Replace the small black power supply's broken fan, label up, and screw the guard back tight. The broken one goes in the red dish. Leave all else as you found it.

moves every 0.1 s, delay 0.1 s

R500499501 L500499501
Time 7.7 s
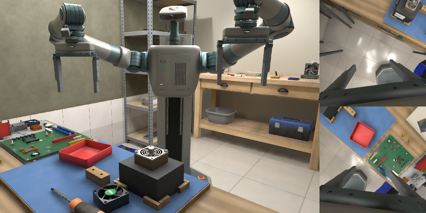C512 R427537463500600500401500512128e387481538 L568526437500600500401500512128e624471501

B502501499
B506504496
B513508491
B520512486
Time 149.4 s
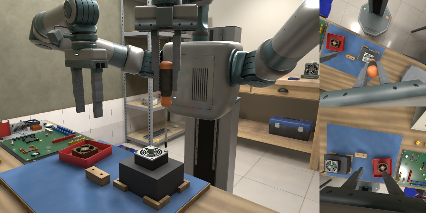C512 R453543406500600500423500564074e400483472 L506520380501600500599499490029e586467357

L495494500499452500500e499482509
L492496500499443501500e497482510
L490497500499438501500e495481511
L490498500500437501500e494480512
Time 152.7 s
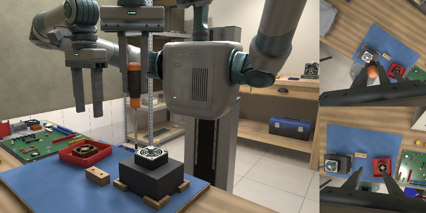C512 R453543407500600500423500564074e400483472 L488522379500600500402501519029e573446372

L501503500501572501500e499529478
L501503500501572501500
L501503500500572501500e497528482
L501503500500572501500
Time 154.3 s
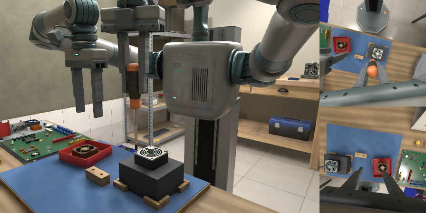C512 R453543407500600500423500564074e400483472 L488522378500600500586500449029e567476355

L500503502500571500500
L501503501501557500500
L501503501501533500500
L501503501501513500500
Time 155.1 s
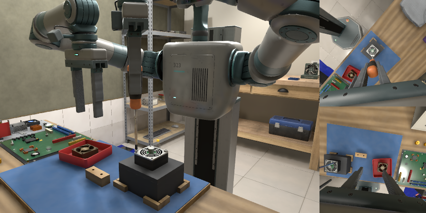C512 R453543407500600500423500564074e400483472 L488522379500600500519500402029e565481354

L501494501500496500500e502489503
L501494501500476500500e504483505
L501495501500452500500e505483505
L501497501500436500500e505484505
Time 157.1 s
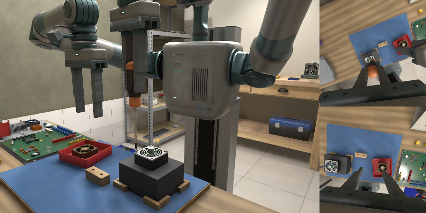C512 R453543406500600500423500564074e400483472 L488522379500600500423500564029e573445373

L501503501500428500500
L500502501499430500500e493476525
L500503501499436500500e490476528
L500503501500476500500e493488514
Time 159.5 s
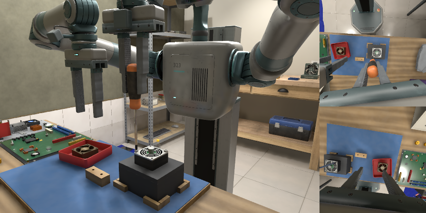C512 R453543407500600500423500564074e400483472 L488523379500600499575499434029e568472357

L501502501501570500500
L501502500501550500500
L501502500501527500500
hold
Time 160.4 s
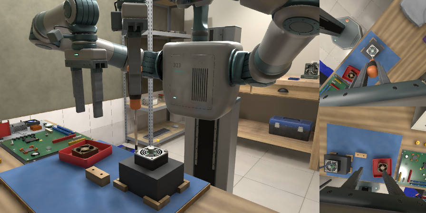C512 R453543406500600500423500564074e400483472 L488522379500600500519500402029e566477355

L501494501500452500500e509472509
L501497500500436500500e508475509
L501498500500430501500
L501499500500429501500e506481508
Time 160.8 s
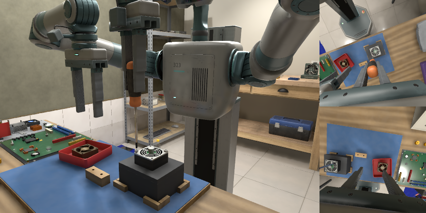C512 R453543407500600500423500564074e400483472 L488521379500600501577500437029e570468358

L501499500499429500500
L502498500500432499500e503480510
L501498501500436500500
L501498501500437500500
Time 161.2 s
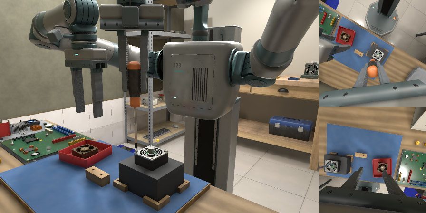C512 R453543407500600500423500564074e400483472 L488521379500600500599500517029e572460362

L501499501500434500500
L501499501500431500500
L501499501500429500500e501481513
L502499501500429499500
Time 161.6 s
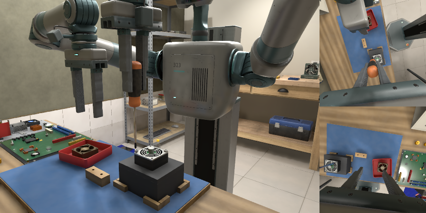C512 R453543406500600500423500564074e400483472 L488521379500600500553500585029e573454365

L501498501500428500500e500477517
L501498501500428500500
L501499501500428500500e498475520
L501500501500429500500
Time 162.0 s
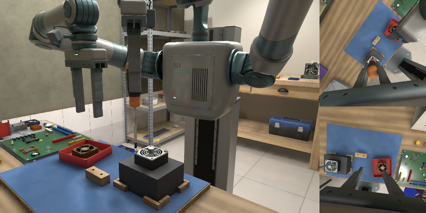C512 R453543407500600500423500564074e400483472 L489521379500600501466499594029e573446372

L501501501499429500500e495475524
L501502501499429500500
L501503501500428500500e491476527
L500503501500428500500
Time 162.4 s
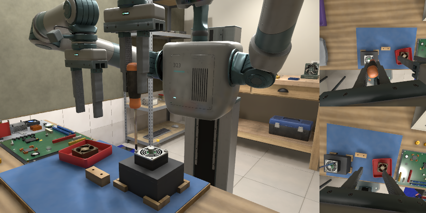C512 R453543407500600500423500564074e400483472 L489522379500600500405500532029e572436381

L500502501500429500500e488477531
L500503502500459500500e494497505
L501503501500506500500e504526470
L501502500500546500500
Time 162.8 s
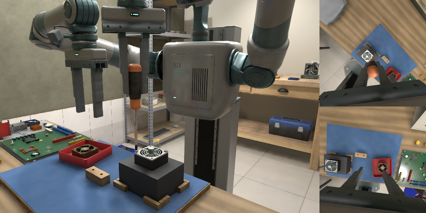C512 R453543407500600500423500564074e400483472 L488523379501600499402501480029e570433385

L502502499502565500500
L502502499502571501500
L502502500501573501500e503533471
L501502500501573501500
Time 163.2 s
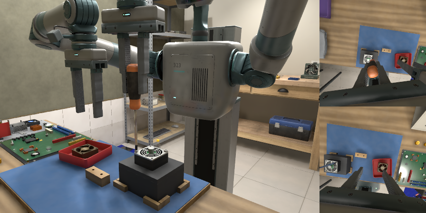C512 R453543406500600500423500564074e400483472 L489523379500600500419500559029e573446372

L501502500500573500500e498529478
L501502500501573500500
L501502500501573500500e497528482
L501502500501571501500
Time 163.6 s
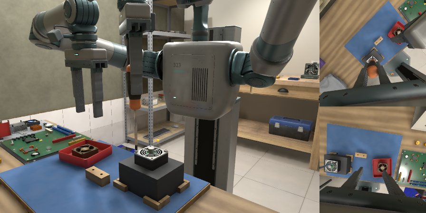C512 R453543406500600500423500564074e400483472 L489523379501600500496501600029e572455365

L500502500501567501500e497525485
L500502500501564501500e497519489
L500502500501566500500e497517491
L500502500501570500500
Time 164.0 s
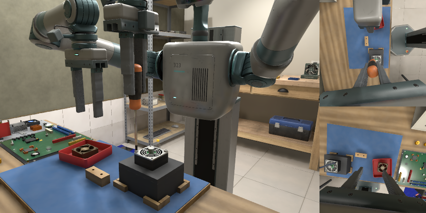C512 R453543406500600500423500564074e400483472 L489523379501600500570500572029e571461362

L500502501501572500500e495524488
L500502501501573501500
L501502501501573501500e495524489
L501502501501573501500
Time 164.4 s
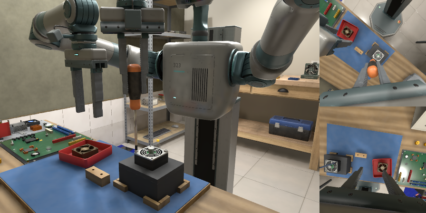C512 R453543406500600500423500564074e400483472 L488523379501600499600499491029e569468358

L501502501501573500500e494524491
L500502501501573500500
L500502501501573500500e493524492
L501502501501567500500
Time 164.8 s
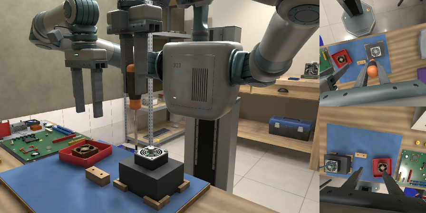C512 R453543407500600500423500564074e400483472 L488523379500600499555499417029e567475356

L501502500501546500500
hold
hold
L501502501501502500500
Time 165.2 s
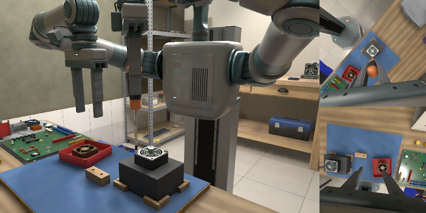C512 R453543407500600500423500564074e400483472 L488523379500600499519499402029e566479355

hold
L501501501e501500500
L501497501e502496501
L501494500501495500500e504487504
L501493500501473500500e506480506
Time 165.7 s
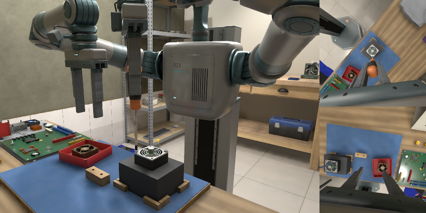C512 R453543406500600500423500564074e400483472 L488523379500600500519500402029e567476355

L501495501500450500500e507477508
L501497501499435500500e507479508
L501499500499430500500
L501499500500429500500e505481508
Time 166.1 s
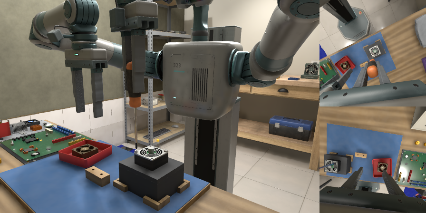C512 R453543407500600500423500564074e400483472 L488521379500600500571500430029e569468358

L502499500500429500500
L502498501500433500500e505481509
L501498501499437500500
L501499501499437500500
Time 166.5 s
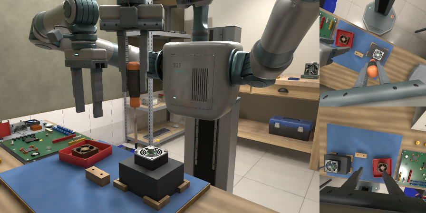C512 R453543406500600500423500564074e400483472 L488521379500600501600500509029e571461362

L501499501499433500500
L501499501500430500500
L501498501500429500500e502481512
L501499501500429500500
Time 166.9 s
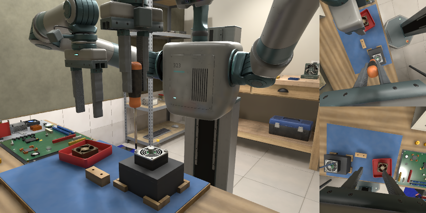C512 R453543406500600500423500564074e400483472 L488522379500600500560500580029e572455365

L501499501500428500500e501476516
L501499501500428500500
L501498501500428500500e499475520
L501500501500429500500
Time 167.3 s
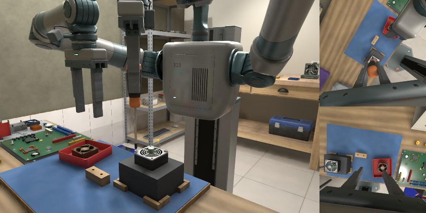C512 R453543406500600500423500564074e400483472 L489522379500600500474500597029e573446372

L501501501499429500500e496476523
L501503501499429500500e494476524
L501503501500428500500
L501502501500428500500e491477528
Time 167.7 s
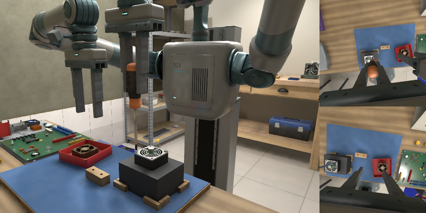C512 R453543407500600500423500564074e400483472 L489523379500600500409500541029e572437380

L500502501500430500500
L500503501500465500500e495499503
L501503501500513500500e502521476
L501502500500551500500
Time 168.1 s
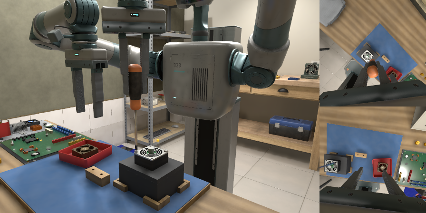C512 R453543407500600500423500564074e400483472 L488523379500600499403500477029e571434384

L502502499501567500500e506534464
L502502499501572501500
L502502500501573501500e502531472
L501502500501573500500
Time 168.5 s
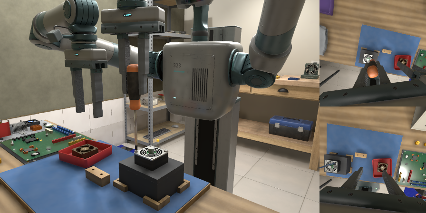C512 R453543406500600500423500564074e400483472 L489523379500600500415500553029e573445373

L501502500500573500500e498529477
L501502500501573500500e498529478
L501502500501573501500
L501502500501573501500e497528482
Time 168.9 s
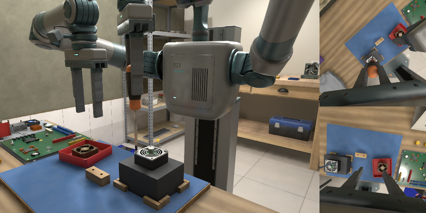C512 R453543407500600500423500564074e400483472 L489523379501600500489501599029e572453366

L500502500501573501500
L500502500501570500500e496523487
L500502500501566500500e497519490
L500502500501565501500
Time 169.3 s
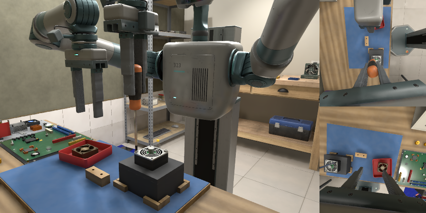C512 R453543406500600500423500564074e400483472 L488523379501600499569500572029e571460362

L501502501501567501500e497522489
L500502501501570501500
L500502501501572500500e494524489
L500502501501573500500
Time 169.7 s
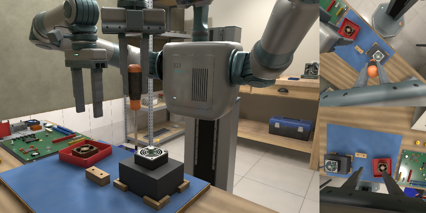C512 R453543407500600500423500564074e400483472 L488523379500600499600500498029e570467359

L501502501501573500500e494524490
L501502501501573500500
L501502501502573500500e494523492
L501502500501564500500
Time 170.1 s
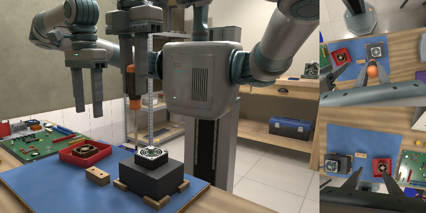C512 R453543407500600500423500564074e400483472 L488523379500600499561499420029e567474356

L501502500501541500500
hold
hold
hold
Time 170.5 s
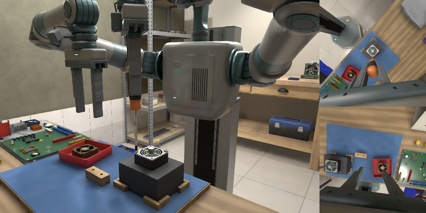C512 R453543407500600500423500564074e400483472 L488523379500600499519499402029e567477355

L501502501501501500500
L501500500
L501496501
L501494501501492500500e503488504
L501494501500468500500e507476508
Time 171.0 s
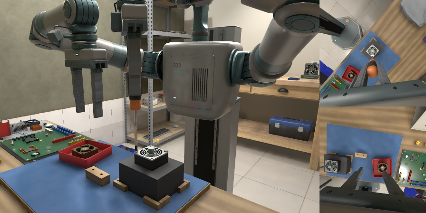C512 R453543406500600500423500564074e400483472 L488523379500600500519500402029e567476356

L502495501500446500500e509473509
L502497500500433500500e508478508
L501498499500430500500
L501499499500429500500e505481509
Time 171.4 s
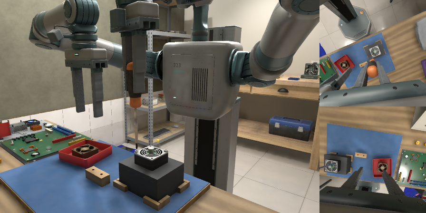C512 R453543407500600500423500564074e400483472 L488522379500600501575500433029e570467359

L501499500499430500500
L501499501499433500500
L501498502499437500500
L501499501500436500500
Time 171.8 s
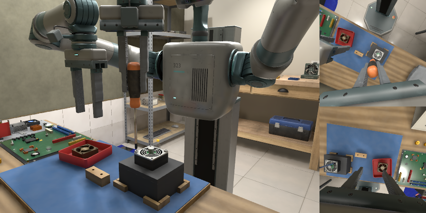C512 R453543407500600500423500564074e400483472 L488522379500600500599500513029e572460362

L501499501500433500500e501483510
L501499501500430500500
L501498501500429500500e501477515
L501498501500428500500
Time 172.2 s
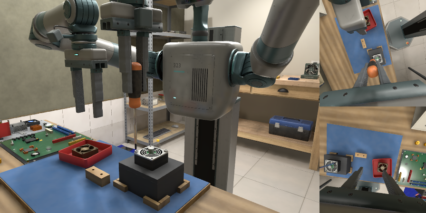C512 R453543406500600500423500564074e400483472 L488522379500600500556500583029e573453366

L501499501500428500500e500476518
L501499501500428500500
L501499501500429500500e497475522
L501500501500429500500
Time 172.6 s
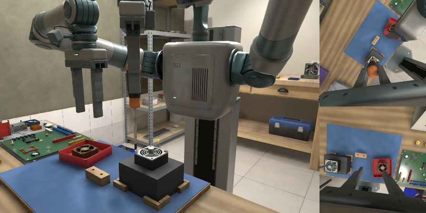C512 R453543407500600500423500564074e400483472 L488522379500600501470500595029e573444373

L501501501500429500500e494475525
L501503501500428500500
L501503501500428500500e490476528
L501503501500428500500
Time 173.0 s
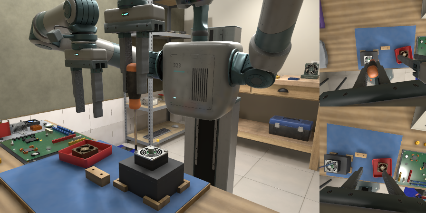C512 R453543407500600500423500564074e400483472 L489523379500600501407500536029e571435383

L500503501500434500500
L500503502500473499500e497507493
L500502501500520499500e505531464
L501502500501554500500
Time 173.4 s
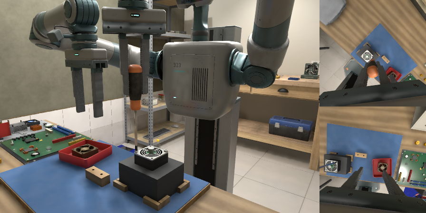C512 R453543407500600500423500564074e400483472 L488523379501600499402501478029e570434385

L502502499502567501500
L503502499502571501500e506534466
L502502500501573501500
L501502500501573501500e500530476
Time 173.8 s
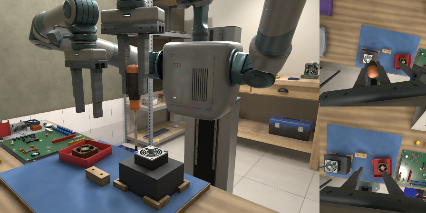C512 R453543406500600500423500564074e400483472 L489523379500600500416500555029e573445372

L501502500500573500500
L501502500501573500500e498529479
L501502500501573501500
L501502500501573501500e497528482
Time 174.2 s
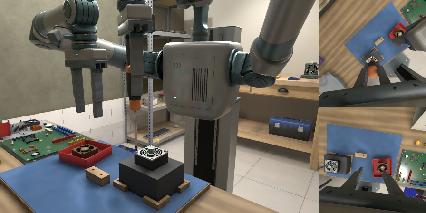C512 R453543407500600500423500564074e400483472 L489523379501600500491501600029e572454365

L500502500501573501500
L500502500501570500500e497521489
L500502500501566500500e497518490
L500502500501565501500
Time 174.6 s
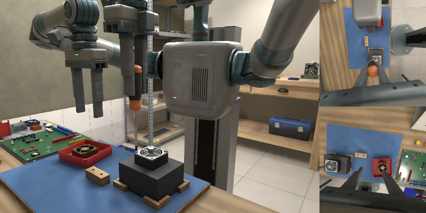C512 R453543406500600500423500564074e400483472 L488523379501600500571500571029e571461362

L501502501501567501500e496523488
L501502501501570501500
L500502501501572500500e495524490
L500502501501573500500
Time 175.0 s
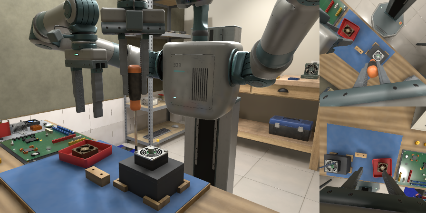C512 R453543406500600500423500564074e400483472 L488523379500600499600500496029e569468358

L500502501501573500500e494524491
L501502501501573500500
L501502501502573500500e493523492
L501502500502562500500
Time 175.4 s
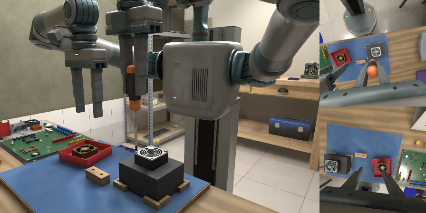C512 R453543407500600500423500564074e400483472 L488523379500600499559499419029e567475356

L501502500501539500500
hold
hold
hold
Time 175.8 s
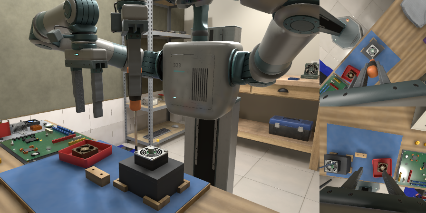C512 R453543407500600500423500564074e400483472 L488523379500600499519499402029e566477355

hold
L501498500
L501494500501497500500e502494502
L501494500501476500500e506479507
L502494501500452501500e509473509
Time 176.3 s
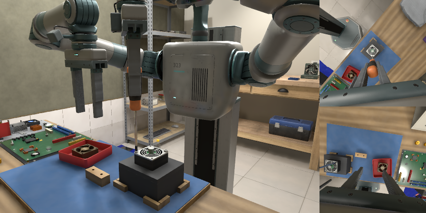C512 R453543406500600500423500564074e400483472 L488523379501600500522500402029e567475356

L502496501499435501500e508475509
L502498501500430500500e506480508
L501499500500429500500
L500499499500429500500e504481509
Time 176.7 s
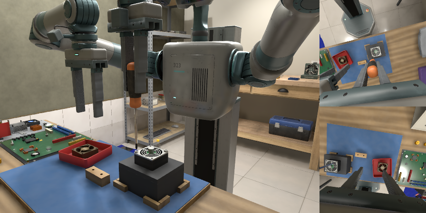C512 R453543407500600500423500564074e400483472 L488522379500600500584500446029e570466359

L501499500500433500500
L501498501500436500500
L502499501500437500500
L501499501499434500500
